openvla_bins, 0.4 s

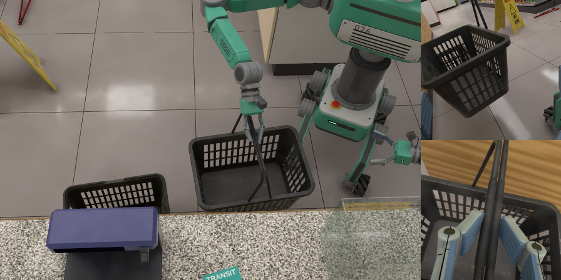R 150 -8 1462, 11 98 16, -98 13 -11, 19. L 581 25 1567, -95 -18 27, 30 -77 57, 116. Base. Camera 1888, 2 -54 -84

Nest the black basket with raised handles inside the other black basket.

126 126 126 128 127 127 3 128 128 128 128 128 128 255 128 128 128
